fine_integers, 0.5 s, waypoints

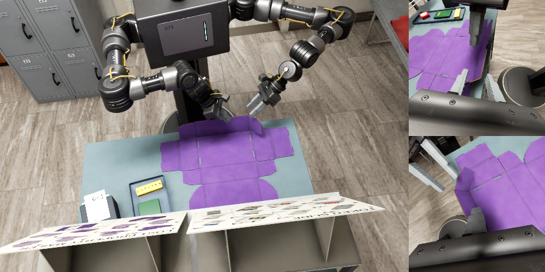R 461 74 101, 20 47 -86, 92 -39 0, 0. L 444 180 99, 16 -75 -64, -95 5 -29, 41. Base. Camera 1301 -112 1279, -55 6 -83, 23 97 -8
46120,7407,10053,-23105,-15407,-6382,0,44381,17985,9944,16179,-19532,10452,4075,0,0,0

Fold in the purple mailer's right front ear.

39089,-2966,6302,-21796,-14669,-8121,0,42596,14737,8946,14642,-20802,12299,4208,-6,0,-5
